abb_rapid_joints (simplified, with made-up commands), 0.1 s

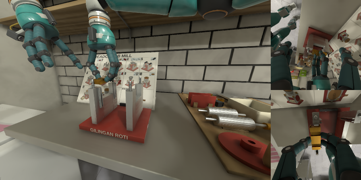R joints 101 34 -67 71 -85 99 5, 522 -36 156, 0 2 -100, -58 -82 -1, 21, tips 0 -19 145, 12 18 146, -12 18 146. L joints 91 41 -49 67 -75 98 33, 532 69 196, -13 -41 -90, 96 -28 -1, 126, tips 0 75 146, 12 -74 147, -12 -74 147. Torso joints 481. Base. Head -20 14. Camera 196 -32 187, 91 -33 -24, -34 -94 0
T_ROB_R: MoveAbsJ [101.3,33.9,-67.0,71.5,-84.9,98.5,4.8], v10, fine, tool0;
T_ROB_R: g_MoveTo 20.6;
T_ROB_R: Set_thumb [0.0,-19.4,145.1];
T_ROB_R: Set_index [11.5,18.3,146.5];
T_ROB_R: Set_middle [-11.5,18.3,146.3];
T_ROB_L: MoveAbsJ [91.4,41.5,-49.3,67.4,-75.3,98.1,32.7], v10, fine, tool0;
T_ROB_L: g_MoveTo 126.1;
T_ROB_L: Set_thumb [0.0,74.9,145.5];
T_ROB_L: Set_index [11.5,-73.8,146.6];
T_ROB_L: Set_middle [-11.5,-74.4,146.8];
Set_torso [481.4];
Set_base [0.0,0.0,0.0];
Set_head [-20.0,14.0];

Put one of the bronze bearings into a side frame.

T_ROB_R: MoveAbsJ [98.9,38.5,-65.2,79.7,-86.5,93.6,7.3], v400, fine, tool0;
T_ROB_R: g_MoveTo 6.1;
T_ROB_R: Set_thumb [0.0,-3.6,138.5];
T_ROB_R: Set_index [11.5,5.8,141.9];
T_ROB_R: Set_middle [-11.5,6.2,141.6];
T_ROB_L: g_MoveTo 125.8;
T_ROB_L: Set_index [11.5,-74.4,146.4];
T_ROB_L: Set_middle [-11.5,-73.4,147.0];
Set_base [0.0,0.1,0.0];
